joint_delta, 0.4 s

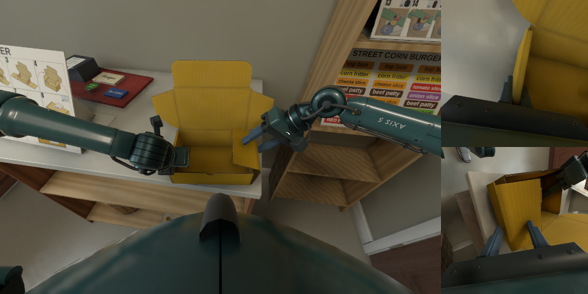R joints 68 53 -78 109 -83 54 -132, 442 -96 83, 8 64 -77, -3 77 64, 51. L joints 95 38 -122 126 -139 68 -76, 428 134 25, 52 -1 -85, -1 -100 0, 9. Torso joints 409. Base. Head 0 50. Camera 105 0 473, 64 0 -77, 0 -100 0

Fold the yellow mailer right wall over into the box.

R577412430498381592656491 L489494497498476503515497 B500500500 E500500
